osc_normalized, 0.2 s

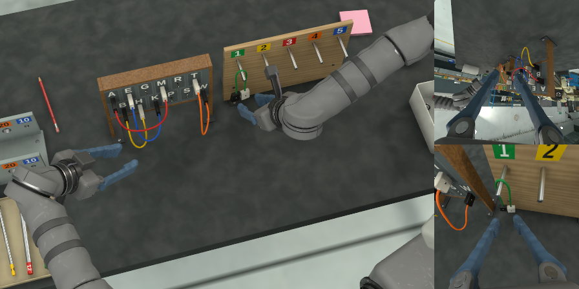R 610 14 112, 66 0 -75, 0 -100 0, 33. L 617 354 204, 13 -78 -62, 99 16 0, 36. Camera -50 572 1585, 38 -26 -89, -56 -83 0

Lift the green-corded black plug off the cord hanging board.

[0.000, 0.000, -0.005, -0.005, 0.003, 0.002, 0.47, 0.000, 0.000, 0.000, 0.000, 0.000, 0.000, 0.42]
